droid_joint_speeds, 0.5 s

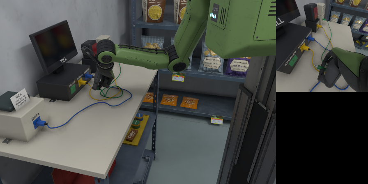R joints 2 26 107 -104 128, 436 -377 50, 44 8 -90, -45 -84 -30, 0, tips 18 35 106, 19 56 108, 6 45 62, -10 43 56. Torso joints 756. Base. Camera 409 525 539, -15 -86 -49, -99 17 0

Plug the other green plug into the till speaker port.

[0.38, -0.04, -0.59, 0.16, -0.28, 1.00, 0.004, 0.010, -0.007, 0.004, -0.008, -0.008, 0.000, 0.000, 0.000, 0.000, 0.000, 0.000, 0.000, 0.000, 0.000, 0.000]
